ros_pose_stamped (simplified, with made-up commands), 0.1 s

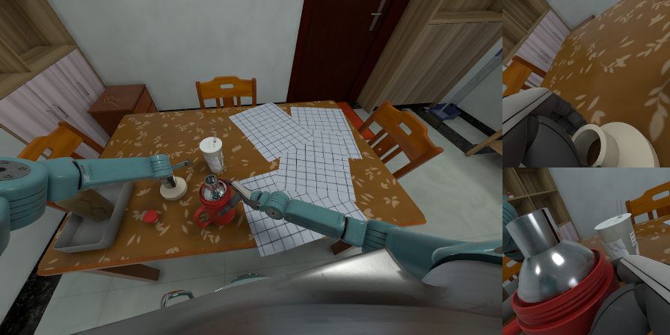R 421 39 123, -3 91 -41, 100 4 1, 96, tips 16 -9 123, 21 108 120, 4 108 125. L 581 237 79, 0 0 -100, -81 -58 0, 46, tips 15 -15 124, 18 -77 125, 3 -76 125. Base. Head -13 52. Camera 116 -17 679, 60 -14 -79, -22 -97 0
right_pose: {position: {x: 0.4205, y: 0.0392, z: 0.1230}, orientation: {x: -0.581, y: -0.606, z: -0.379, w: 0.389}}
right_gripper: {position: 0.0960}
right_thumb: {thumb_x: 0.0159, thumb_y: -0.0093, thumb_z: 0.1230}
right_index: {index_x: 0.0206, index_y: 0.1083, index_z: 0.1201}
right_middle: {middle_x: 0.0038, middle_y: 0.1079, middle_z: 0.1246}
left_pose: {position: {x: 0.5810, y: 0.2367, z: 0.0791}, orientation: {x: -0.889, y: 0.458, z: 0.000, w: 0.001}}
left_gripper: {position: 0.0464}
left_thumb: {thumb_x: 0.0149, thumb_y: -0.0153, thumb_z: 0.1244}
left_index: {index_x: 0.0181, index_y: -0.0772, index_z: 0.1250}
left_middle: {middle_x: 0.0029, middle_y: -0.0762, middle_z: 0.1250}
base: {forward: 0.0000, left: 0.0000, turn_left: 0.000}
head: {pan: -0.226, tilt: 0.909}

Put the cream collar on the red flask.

right_pose: {position: {x: 0.4210, y: 0.0391, z: 0.1229}, orientation: {x: -0.582, y: -0.606, z: -0.378, w: 0.389}}
right_gripper: {position: 0.0881}
right_thumb: {thumb_x: 0.0161, thumb_y: 0.0326, thumb_z: 0.1226}
right_index: {index_x: 0.0199, index_y: 0.0819, index_z: 0.1244}
right_middle: {middle_x: 0.0045, middle_y: 0.0820, middle_z: 0.1255}
left_pose: {position: {x: 0.5808, y: 0.2364, z: 0.1132}, orientation: {x: -0.911, y: 0.413, z: 0.000, w: 0.002}}
left_gripper: {position: 0.0317}
left_thumb: {thumb_x: 0.0187, thumb_y: -0.0663, thumb_z: 0.1034}
left_index: {index_x: 0.0198, index_y: -0.0411, index_z: 0.1131}
left_middle: {middle_x: 0.0047, middle_y: -0.0567, middle_z: 0.1190}
base: {forward: 0.0000, left: 0.0001, turn_left: 0.000}
